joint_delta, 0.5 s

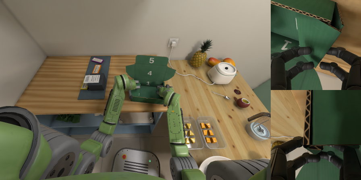R joints -10 -17 31 95 154 72 77, 588 -132 57, 74 4 -67, -5 100 0, 5, tips 19 -12 132, 18 9 130, -18 10 131, -18 1 120. L joints -11 -4 24 101 148 105 83, 566 95 72, 53 -12 -84, -18 95 -26, 25, tips 18 24 130, 18 -16 128, -18 -11 128, -18 16 129. Torso joints 687. Base. Head 8 56. Camera 100 9 722, 56 8 -83, 14 -99 0

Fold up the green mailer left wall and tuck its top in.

R500502497495500499504495t500505497i500495497m500495496r500492510 L404460450534366310691484t500496498i500505501m500501500r500500500 B500500500
